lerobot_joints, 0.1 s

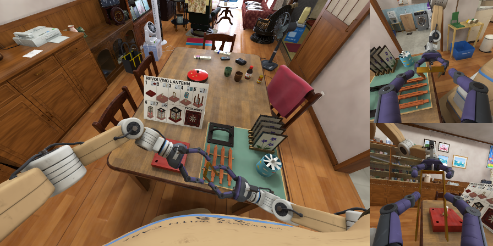R joints -4 35 -56 67 12 69 111, 256 -156 933, 47 85 24, 86 -50 7, 50, tips 0 -32 145, 0 35 146. L joints 52 2 -72 58 -61 23 100, 275 -115 984, -42 -80 -42, -86 50 -8, 72, tips 0 45 146, 0 -44 147. Torso joints 642. Base. Head -9 51. Camera 90 -14 1506, 62 -10 -78, -16 -99 0
{"right_j1.pos": -4.2, "right_j2.pos": 35.4, "right_j3.pos": -56.3, "right_j4.pos": 66.7, "right_j5.pos": 12.4, "right_j6.pos": 68.7, "right_j7.pos": 111.3, "right_grip.pos": 40, "right_thumb_x.pos": 0.0, "right_thumb_y.pos": -31.5, "right_thumb_z.pos": 145.4, "right_index_x.pos": 0.0, "right_index_y.pos": 35.0, "right_index_z.pos": 146.0, "left_j1.pos": 51.6, "left_j2.pos": 1.9, "left_j3.pos": -72.1, "left_j4.pos": 58.3, "left_j5.pos": -61.3, "left_j6.pos": 22.8, "left_j7.pos": 99.8, "left_grip.pos": 57, "left_thumb_x.pos": 0.0, "left_thumb_y.pos": 44.6, "left_thumb_z.pos": 146.1, "left_index_x.pos": 0.0, "left_index_y.pos": -44.1, "left_index_z.pos": 146.8, "t1.pos": 642.2, "forward.pos": 0.0, "left.pos": 0.0, "turn_left.pos": 0.0, "pan.pos": -9.0, "tilt.pos": 51.0}

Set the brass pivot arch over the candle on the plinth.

{"right_j1.pos": -4.2, "right_j2.pos": 35.4, "right_j3.pos": -56.3, "right_j4.pos": 66.7, "right_j5.pos": 12.4, "right_j6.pos": 68.6, "right_j7.pos": 111.3, "right_grip.pos": 28, "right_thumb_x.pos": 0.0, "right_thumb_y.pos": -0.1, "right_thumb_z.pos": 133.6, "right_index_x.pos": 0.0, "right_index_y.pos": -10.5, "right_index_z.pos": 127.4, "left_j1.pos": 51.1, "left_j2.pos": 0.8, "left_j3.pos": -72.5, "left_j4.pos": 57.4, "left_j5.pos": -60.6, "left_j6.pos": 22.3, "left_j7.pos": 99.5, "left_grip.pos": 57, "left_thumb_x.pos": 0.0, "left_thumb_y.pos": 48.6, "left_thumb_z.pos": 146.1, "left_index_x.pos": 0.0, "left_index_y.pos": -39.2, "left_index_z.pos": 146.9, "t1.pos": 642.2, "forward.pos": -0.1, "left.pos": 0.0, "turn_left.pos": 0.0, "pan.pos": -9.1, "tilt.pos": 51.1}
